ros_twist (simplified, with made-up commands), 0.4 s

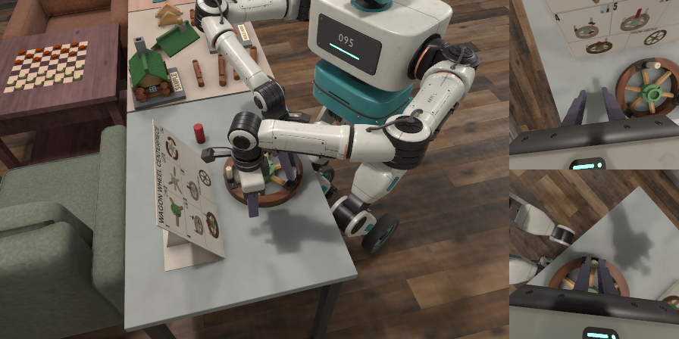R 370 52 87, -7 30 -95, 97 22 -1, 16. L 552 90 144, 1 0 -100, -48 -88 0, 39. Base. Camera 852 521 910, -38 -52 -77, -77 64 -5

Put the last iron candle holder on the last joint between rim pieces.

right_twist: {linear: {x: -0.001, y: -0.002, z: -0.046}, angular: {x: 0.01, y: -0.02, z: 0.02}}
right_gripper: {position: 0.000}
left_twist: {linear: {x: 0.000, y: 0.000, z: 0.000}, angular: {x: 0.00, y: 0.00, z: 0.00}}
left_gripper: {position: 0.039}
cmd_vel: {linear: {x: 0.000, y: 0.000}, angular: {z: 0.000}}
